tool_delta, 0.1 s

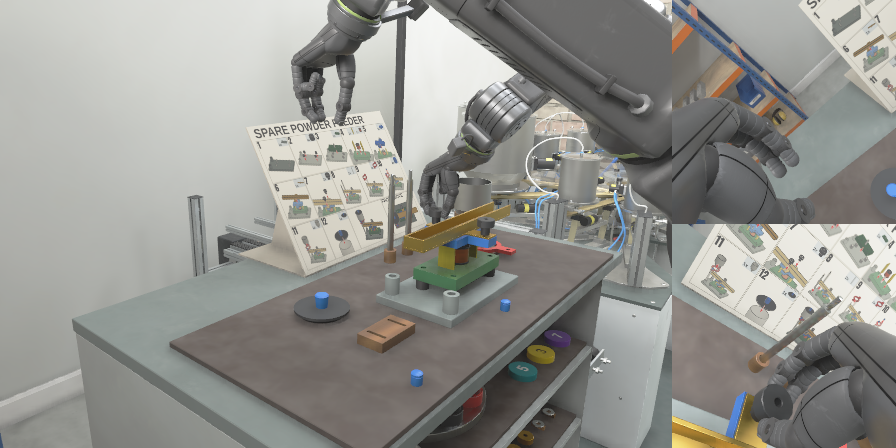R 174 255 928, -2 100 3, -56 -4 83, 18, tips 12 24 104, 20 56 105, 5 54 105, -8 35 48, -18 34 43. L -10 76 747, 0 100 0, 75 0 -66, 25, tips 13 -21 105, 20 -58 105, 5 -58 105, -8 -34 56, -18 -33 50. Base. Camera 397, 0 29 96, 100 0 0

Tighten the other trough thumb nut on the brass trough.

R502501499498496566485t505526490i498486496m500488495r500500500l500500500 L499500500500500500501t500501500i501500501m500500500r500500500l500500500
